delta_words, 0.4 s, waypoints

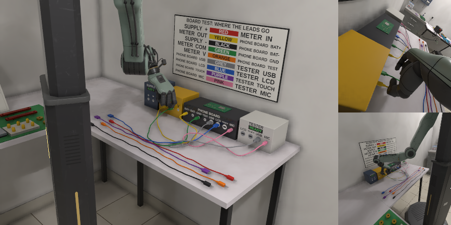R 0 576 1499, 2 99 13, 63 9 -77, 18, tips 22 30 128, 23 82 130, 8 52 89, -13 48 79. Base. Camera 643, 1 38 93, 100 -3 0

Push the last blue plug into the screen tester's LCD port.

R left 56 up 20 near 12 tipnear 1 ccw 22 open 1t500499500i500500500m500500501r500500501 B500500500
